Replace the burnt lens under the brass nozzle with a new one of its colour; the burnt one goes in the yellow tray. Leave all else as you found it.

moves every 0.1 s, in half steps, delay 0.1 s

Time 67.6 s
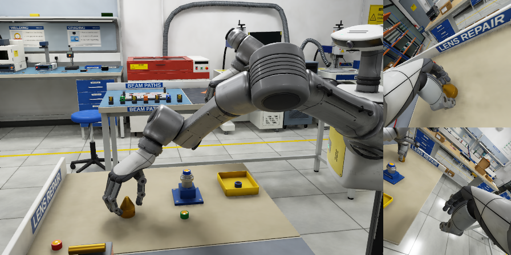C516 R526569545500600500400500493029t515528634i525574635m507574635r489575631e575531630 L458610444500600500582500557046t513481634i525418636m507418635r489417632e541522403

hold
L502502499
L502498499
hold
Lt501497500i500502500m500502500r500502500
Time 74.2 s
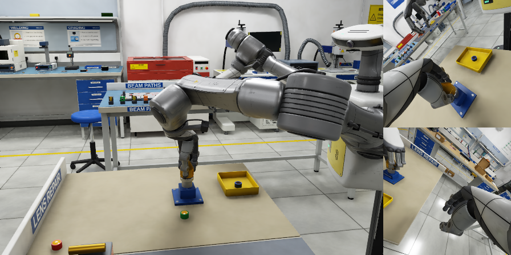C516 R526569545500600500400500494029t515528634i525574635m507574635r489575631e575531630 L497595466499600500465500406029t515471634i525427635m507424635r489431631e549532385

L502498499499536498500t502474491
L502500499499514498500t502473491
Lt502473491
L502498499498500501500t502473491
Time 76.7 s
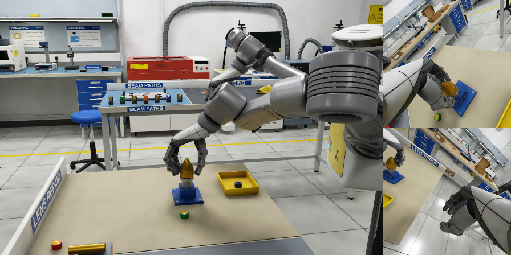C516 R526569545500600500400500494029t515528634i525574635m507574635r489575631e575531630 L497595466501600501599500483041t514478634i525421636m506421636r489420631e558523382

L501496502498388501500
L502496501498390499500e440462612
L502498501498390499500e450454619
L502498501498388499500
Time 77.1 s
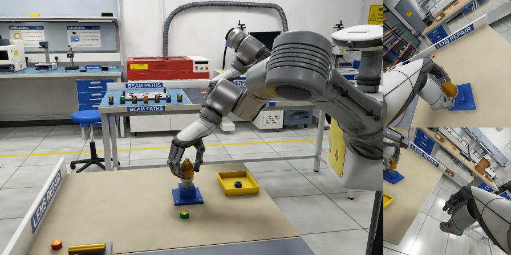C516 R526569545500600500400500494029t515528634i525574635m507574635r489575631e575531630 L497595467500600502582499557041t514478634i525421636m506421636r489420631e547515400

L502496501498388499500e463476605
L502496501497400497500e474480593
L502496501497414497500e486476586
L505498503497424497500e501460594
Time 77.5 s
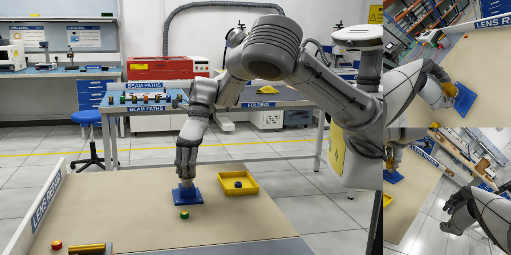C516 R526569545500600500400500494029t515528634i525574635m507574635r489575631e575531630 L496595467499600501528499596041t514478634i525421636m506421636r489420631e540509420

L505498503499432498500e520436621
L502496501500438500500e531434631
L500492500500458500500e522460594
hold
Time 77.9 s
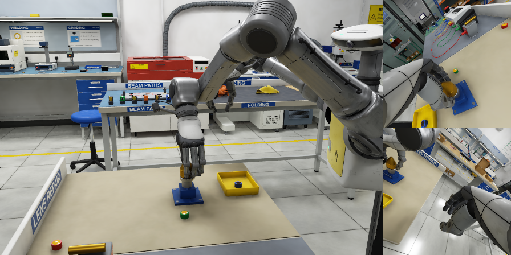C516 R526569545500600500400500494029t515528634i525574635m507574635r489575631e575531630 L497595467500600500471500596041t514478634i525421636m506421636r489420631e544498441

hold
hold
hold
hold
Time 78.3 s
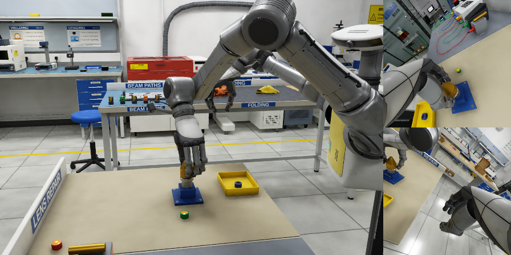C516 R526569545500600500400500493029t515528634i525574635m507574635r489575631e575531630 L496595467501600500463500593041t514478634i525421636m506421636r489420631e545496446

L502498501498504501500t500498501i500503500m500503500r500502500
L502498499498510501500t501495501i500506500m500507500r500506500
L502498499500522500500t501492500m500505500r500509500
L504498499502534501500t501494500i500501500m500506500r500504500
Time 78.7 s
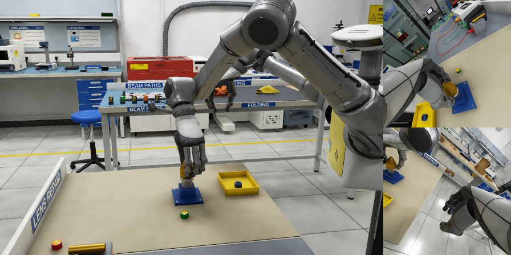C516 R526569545500600500400500494029t515528634i525574635m507574635r489575631e575531630 L496595467500600499466501594037t514476635i525423636m506424636r489423631e545495446

L502498499501552502500t500498499i500503499m500502499r500504500
L502500499500570500500t501487497i499510498m500505498r500503500
L504500499500590500500t502475492i499516496m500508497e515496437
L504500499500604500500t503467488i498520494m500511496e500526381
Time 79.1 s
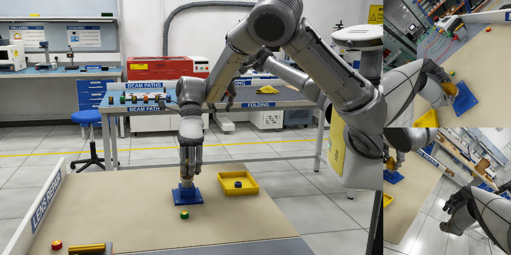C516 R526569545500600500400500493029t515528634i525574635m507574635r489575631e575531630 L497595467500600500501500600032t515473634i525425636m506425636r489429631e548493441

L504500499502610501500t503468489e495554349
L501498498502610501500t503469489i498520494r500501500
L501498498502610501500t503469489i498520494e518564359
L502498499502610499500t503469489
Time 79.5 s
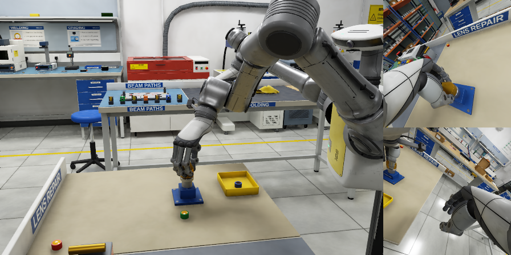C516 R526569545500600500400500493029t515528634i525574635m507574635r489575631e575531630 L497595467500600499569500572029t515472634i525426635m506426635r489431631e549499416

L501498498502610499500t503470489i497519494
L502498499502610501500t502471490i498518495
L502498499502610501500t502472490m500510497
L502498499502608499500t502472491
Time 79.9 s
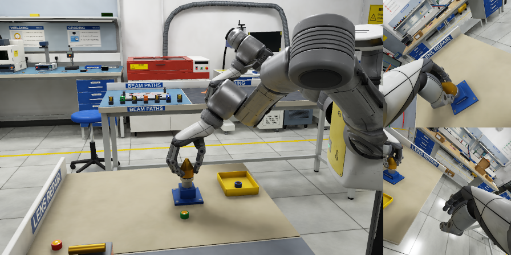C516 R526569545500600500400500493029t515528634i525574635m507574635r489575631e575531630 L497595467501600499599500512029t515471634i525426635m506426635r489432631e557512391

L502498499502600499500t502473491i497517495
L502500499502590499500t502474491
L502498499500582500500t502474492m500509497e503506495
L500498500500578500500t502475492e487522498
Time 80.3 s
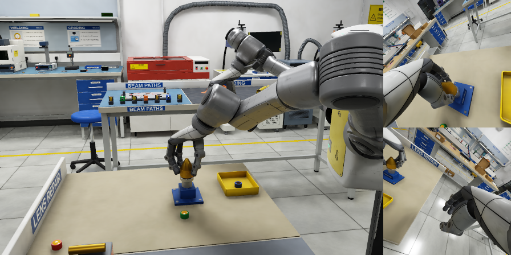C516 R526569545500600500400500494029t515528634i525574635m507574635r489575631e575531630 L497595466500600500577499437029t515471634i525426636m506426635r489432631e565517380

L500500500500580500500t502474492e472544496
L500500500500586500500t502474492e456562499
L500500500498598501500t502474491
L502498499499608498500t502474491
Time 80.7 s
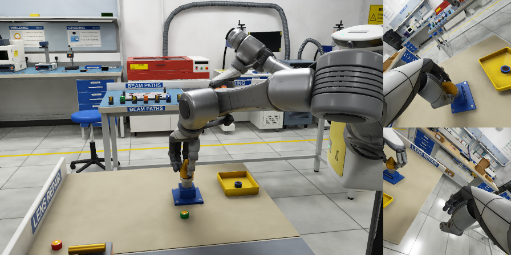C516 R527569545500600500400500494029t515528634i525574635m507574635r489575631e575531630 L497595466500600500539500408030t515472634i525426636m506426635r489432631e561525379

L502498501499614498500t502474492
L501498502499604498500t502473491i498519495m501510497
L502498501498584499500t502472491
L502498501498554499500t502472491e457512546
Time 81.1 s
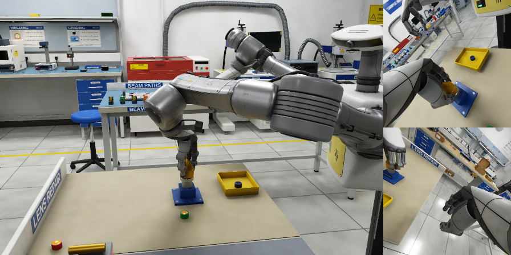C516 R526569545500600500400500494029t515528634i525574635m507574635r489575631e575531630 L496595466499600501466501406030t515471634i525425636m506426635r489432631e547533387

L504498501498526499500t501473491
Lt501474492i498517495
L504498499498502501500t501474492
Lt501474492i498516495m500509497
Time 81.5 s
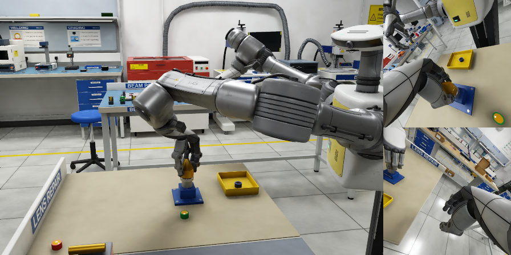C516 R526569545500600500400500493029t515528634i525574635m507574635r489575631e575531630 L496595466500600501438501422030t515472634i525426636m507426636r489432631e542535392

Lt501475492
L502498501498498501500t500487497i499508498m500505499
L502498501498494501500t500499500i500500501m500500501
L502498499500484500500t500501500i500499500m500499500r500499500
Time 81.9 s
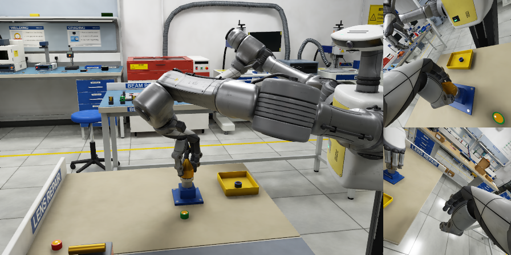C516 R526569545500600500400500494029t515528634i525574635m507574635r489575631e575531630 L496595466500600500438500422030t515472634i525426636m507426636r489432631e542534392

L504500499500472500500
L504500499500456500500t500500499i500499499m500499499r500498500
L502498499500438500500m500499500r500498500e538482466
L502498499500420500500t499504500i500495500m500495500r500494500
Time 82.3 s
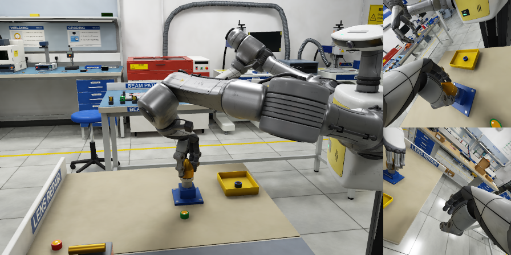C516 R526569545500600500400500493029t515528634i525574635m507574635r489575631e575531630 L497595466500600500454500411034t514475634i525424636m507424636r489431631e546534389

L504496499501402502500t499505500i499495500m500495499r500491500
L504498499501398502500t499504500m500497499r500492500e563468458
L504496501501404502500t500501500i499500500m500501500
L503496503501412502500i500502500e540468486
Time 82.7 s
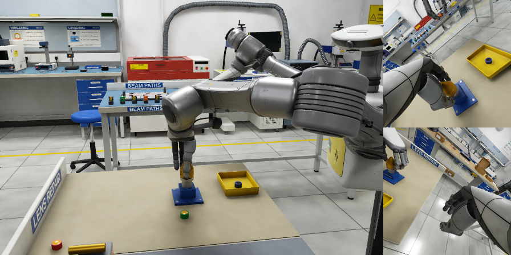C516 R526569545500600500400500493029t515528634i525574635m507574635r489575631e575531630 L496595466501600499515499401043t514479634i525419636m507419635r489422631e558528380

L504498505501414502500t500499500
L506496505501416504500
L506496505501412504500
L502498501501402502500
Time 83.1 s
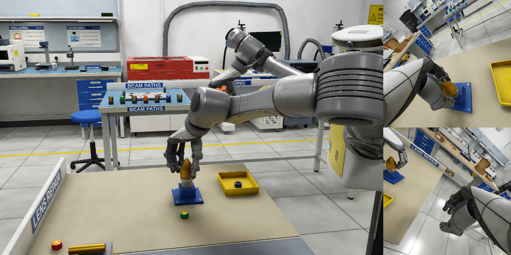C516 R526569545500600500400500494029t515528634i525574635m507574635r489575631e575531630 L497595466501600499569499428041t514478634i524421636m507421636r489421631e564524377

L501498504501392502500e456488540
L501498504501388502500
L501496504499388502500e433466583
L501498502498388501500
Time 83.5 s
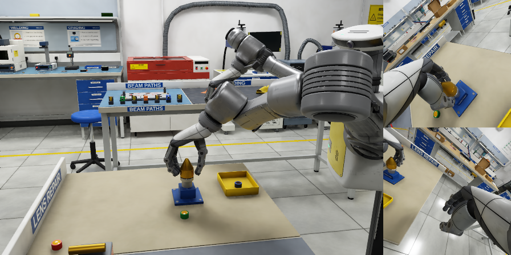C516 R526569545500600500400500494029t515528634i525574635m507574635r489575631e575531630 L497595466501600501600499492041t514478634i525421636m507421636r489421631e557522383

L501498502496390501500e435460611
L501498504496390499500e443458617
L503496503498390499500e454458618
L502496501498388499500
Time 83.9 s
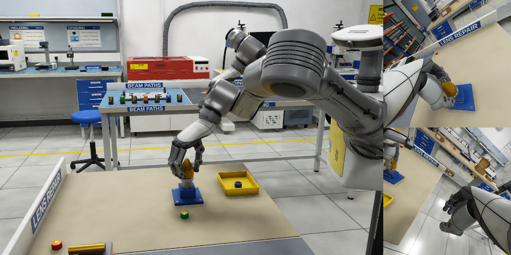C516 R526569545500600500400500494029t515528634i525574635m507574635r489575631e575531630 L497595467500600501576499565041t514478634i525421636m507421636r489421631e545515403

L502498499498392499500e466484596
L502498501497406497500e481478589
L502498501497418497500e495464589
L505498503497426497500e517434618
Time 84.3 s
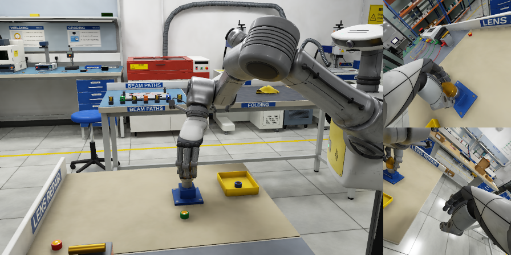C516 R526569545500600500400500494029t515528634i525574635m507574635r489575631e575531630 L496595467500600501513499599041t514478634i525421636m507421636r489421631e539509421

L504496501498432499500e531426637
L501492502498448501500e529446617
L500494500500474500500e512480561
hold
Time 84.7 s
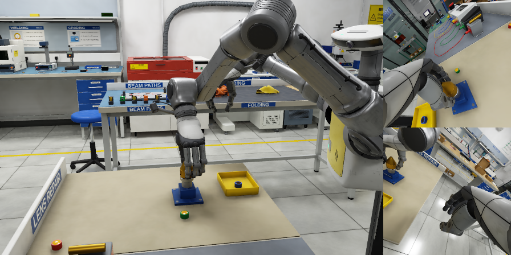C516 R527569545500600500400500494029t515528634i525574635m507574635r489575631e575531630 L497595467500600500466500594041t514478634i525421636m507421636r489421631e544497444

L501500496500500500500
L502498499
hold
hold
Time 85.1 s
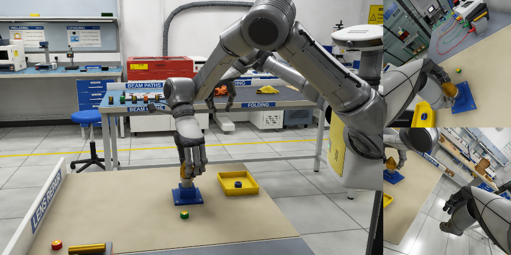C516 R526569545500600500400500493029t515528634i525574635m507574635r489575631e575531630 L497595467500600500463500593041t514478634i525421636m507421636r489421631e545496446

L502498499500504500500t500499500i500502500m500502500r500501500
L501498498500510500500t501496500i500505500m500505500r500504500
L501498498500522500500t501493500i500506500m500506500r500508500
L502498499500536500500t501491501i500506500m500506500r500504500
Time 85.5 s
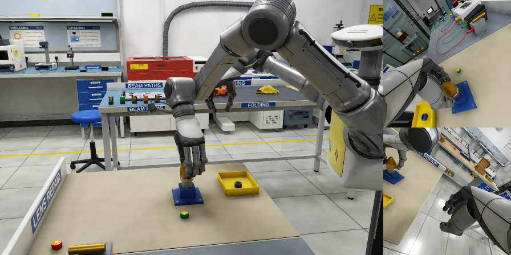C516 R526569545500600500400500493029t515528634i525574635m507574635r489575631e575531630 L496595467500600500466500594038t514477634i525423636m507423636r489422631e545496446

L502498499501554502500t500498499i500503499m500501499r500505500
L502500499501570502500t501487496i499509497m500504498
L504500499500590500500t502476491i499516495m500508496e515494437
L504500499500598500500t503471490i498518495m500509497e501522391
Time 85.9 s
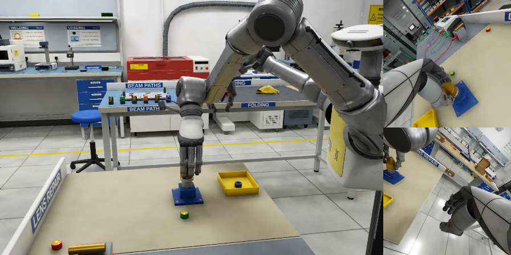C516 R526569545500600500400500493029t515528634i525574635m507574635r489575631e575531630 L497595467500600500501500600032t515473634i525425635m506425635r489429631e548493441

L504498499502580499500t503471490i498519495m500511497r500501500e491542386
L502498499502554501500t502472490i498520494r500502500e490542411
L502498499502540501500t502472490
L502498499501536502500t502471490
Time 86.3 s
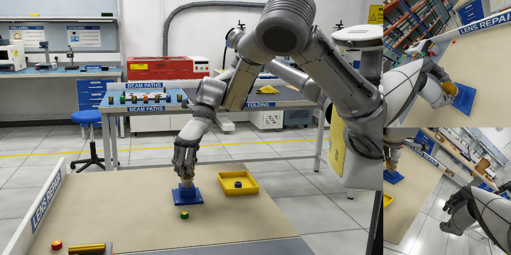C516 R526569545500600500400500493029t515528634i525574635m507574635r489575631e575531630 L497595467500600499554500584030t515471633i525426635m507426635r489430631e548498422

L502498499500536500500t502471490
L502498499502540499500t502471490
L502498499502564499500t502471490e512544415
L502498499502592499500t502472490
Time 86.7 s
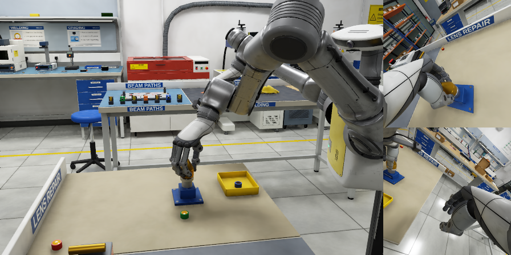C516 R526569545500600500400500493029t515528634i525574635m507574635r489575631e575531630 L497595467500600499575500567030t515471633i526426635m507425636r489431631e550501413

L501498498502608499500t502472490
L502498499502610499500t502472490e550550395
L502498499502610501500t502471490
L502498499502608501500t502472490e543546429
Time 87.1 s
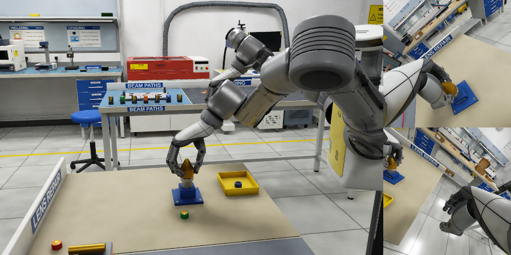C516 R526569545500600500400500493029t515528634i525574635m507574635r489575631e575531630 L497595467501600499600499503029t515472633i526426635m507426636r489431631e557512391

L502498499502600499500t502472490
L502500499500590500500t502472490i497518494
L500500500500584500500t502472490e503500497
L500498500500580500500t502472490e485518500
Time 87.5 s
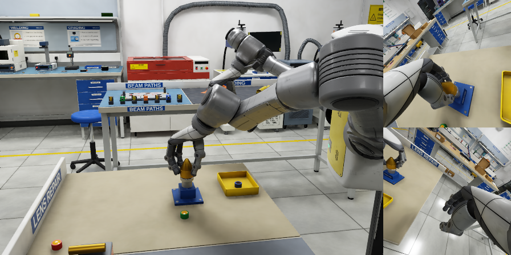C516 R526569545500600500400500494029t515528634i525574635m507574635r489575631e575531630 L497595466500600499577500437029t515471633i526426635m507426636r489431631e565517380

L500498500500578500500t502472490e470542498
L500500500499584498500t502471490i498519495e454562501
L500500500499598498500t502471490
L500498500499610498500t502471490
